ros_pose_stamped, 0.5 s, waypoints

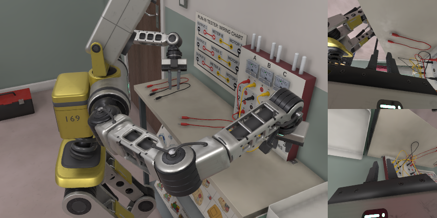R 522 -300 234, 29 37 -88, -79 61 0, 23. L 311 279 137, -9 -59 -80, 99 -16 1, 23. Base. Camera 111 -972 798, 10 85 -52, 99 -13 -1
right_pose: {position: {x: 0.5225, y: -0.2998, z: 0.2337}, orientation: {x: -0.428, y: 0.871, z: 0.105, w: 0.218}}
right_gripper: {position: 0.0235}
left_pose: {position: {x: 0.3115, y: 0.2793, z: 0.1373}, orientation: {x: 0.725, y: 0.612, z: -0.239, w: 0.206}}
left_gripper: {position: 0.0234}
base: {forward: 0.0000, left: 0.0000, turn_left: 0.000}

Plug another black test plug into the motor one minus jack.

right_pose: {position: {x: 0.5223, y: -0.2999, z: 0.2339}, orientation: {x: -0.428, y: 0.871, z: 0.105, w: 0.218}}
left_pose: {position: {x: 0.2722, y: 0.3962, z: 0.0749}, orientation: {x: 0.895, y: 0.328, z: -0.283, w: 0.105}}
